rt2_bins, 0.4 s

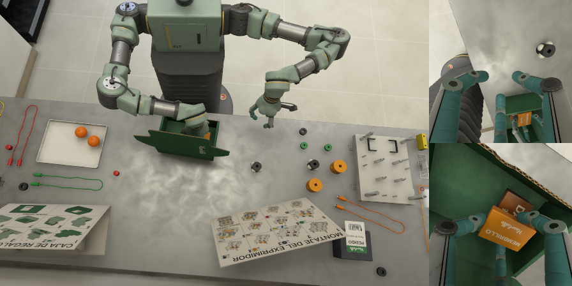R 460 43 68, 0 0 -100, 17 99 0, 57, tips 0 -34 146, 33 19 146, -32 19 146. L 416 312 160, 14 -1 -99, 96 26 13, 44, tips 0 30 147, 26 -15 147, -26 -15 147. Base. Camera 830 87 1149, -30 2 -95, 1 100 2

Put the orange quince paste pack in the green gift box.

0 128 128 126 128 128 128 180 128 128 128 128 128 128 128 128 128 128 128 128 128 128 128 176 128 128 128 128 128 128 128 128 128 128 128 128
